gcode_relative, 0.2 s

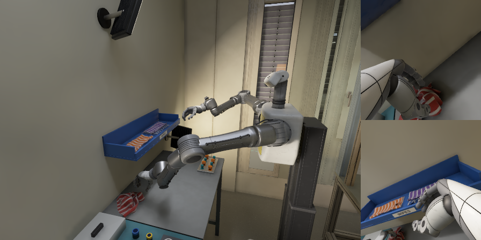R 635 -194 440, 23 85 -47, 97 -25 0, 28, tips 15 29 134, 25 72 135, 6 73 135, -12 73 131. L 788 230 91, 25 -4 -97, -96 13 -25, 44, tips 14 -21 134, 25 -81 136, 7 -81 135, -11 -82 132. Base. Camera 216 1178 831, 31 -91 -28, -95 -32 -1

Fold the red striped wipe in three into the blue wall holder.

T1 G91 G1 X0.0 Y0.0 Z0.0 A0.0 B0.0 C0.0 S27.6
T2 G91 G1 X6.5 Y0.1 Z-18.3 A0.0 B0.0 C0.0 S44.5
